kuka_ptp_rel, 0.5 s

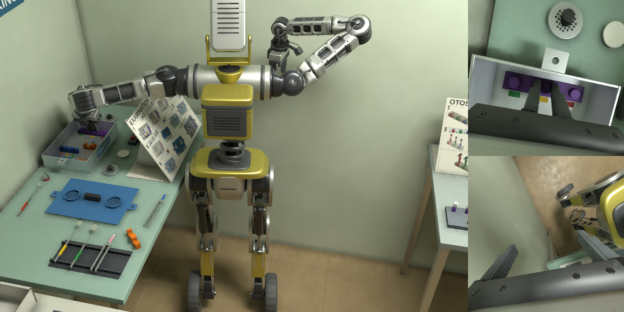R joints 149 54 -118 140 -53 81 4, 249 -181 1134, 0 0 -100, -94 34 0, 110. L joints 106 111 -131 82 -78 49 -44, 259 623 855, 33 -6 -94, -17 -98 0, 20. Torso joints 463. Base. Camera -1548 -122 2105, 79 5 -61, 6 -100 -1

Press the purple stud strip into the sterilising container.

R: PTP_REL {A1 -0.20, A2 -0.70, A3 0.11, A4 -0.40, A5 0.14, A6 -0.18, A7 0.09}
L: PTP_REL {A1 1.24, A2 -1.29, A3 -3.76, A4 -1.91, A5 2.40, A6 -2.25, A7 -1.85}
L: GRIP(0.0)
